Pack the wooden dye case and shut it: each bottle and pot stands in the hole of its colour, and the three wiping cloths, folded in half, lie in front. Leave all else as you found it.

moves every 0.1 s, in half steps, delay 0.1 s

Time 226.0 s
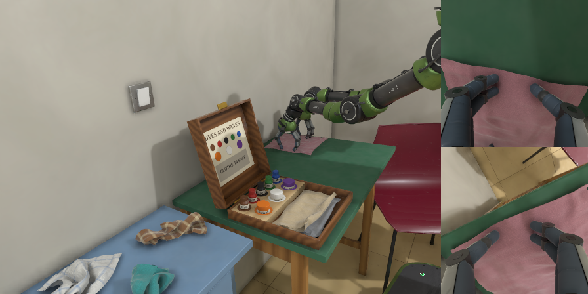C520 R604639649501600497552497415050t500466645i512534647m488534647e676575577 L574639607502600498415503552051t500534645i512466647m488466646e622574520

Lt500501501
Rt500497500
Rt500499501i500499500m500499500 Lt500501501
Rt500504500i500496499m500497499 Lt500496500i500504500m500504500
Rt500502501m500496500 Lt500497500i500503500m500503500
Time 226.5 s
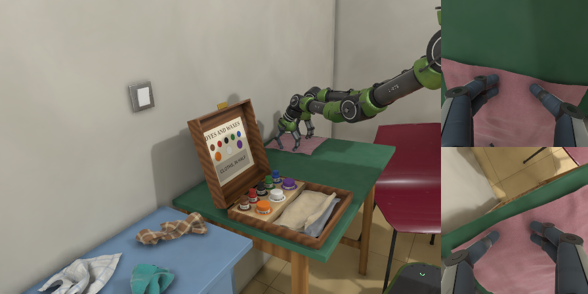C520 R604639649501600498552497415049t500467645i512533647m488533647e676575577 L574639607502600498414503552050t500534645i512467647m488467646e622573520

R503510494t500507499i500493499m500494499 Lt500496500i500503500m500503500
Rt500501500i500499500m500498500 Lt500488497i500509498m500509498
Rt500508499i500494499m500495499 Lt500497500i500503500m500503500
Rt500500501i500501501m500501501 Lt500489498i500508498m500508498
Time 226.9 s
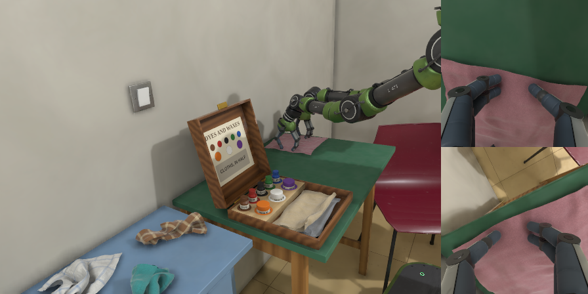C520 R604639649501600498552498415041t500469645i512527646m488528646e676575577 L573639608502600498415502552040t500530644i512473646m488473646e622573520

Lt500484497i500510498m500510498
Ri500501501m500501501
Rt500505499i500496499m500496499 Lt500503502i500495502m500495502
Rt500503501i500499500m500499500 Lt500510503
